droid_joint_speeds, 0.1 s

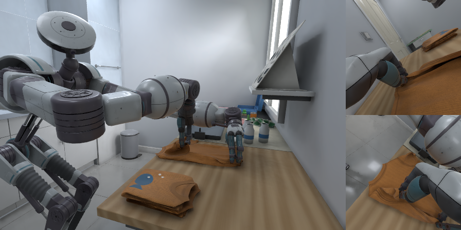R joints 117 34 -79 97 89 -81 -20, 733 -40 64, -5 -34 -94, 13 93 -34, 0, tips 21 46 154, 30 63 155, 4 58 153. L joints 106 9 -60 39 124 -67 -80, 952 -108 35, 1 -52 -85, -1 85 -52, 0, tips 20 -47 154, 30 -62 155, 5 -61 154. Torso joints 285. Base. Camera 816 -886 358, -15 97 -19, 99 15 1

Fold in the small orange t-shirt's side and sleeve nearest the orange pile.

[0.04, -0.12, -0.14, -0.09, -0.06, -0.03, 0.05, 1.00, 0.000, 0.000, 0.000, 0.000, 0.000, 0.000, 0.000, 0.000, 0.000, -0.02, -0.08, 0.11, -0.22, 0.11, -0.15, -0.23, 1.00, 0.000, 0.000, 0.000, 0.000, 0.000, 0.000, 0.000, 0.000, 0.000, 0.003, 0.000, 0.000, 0.00]
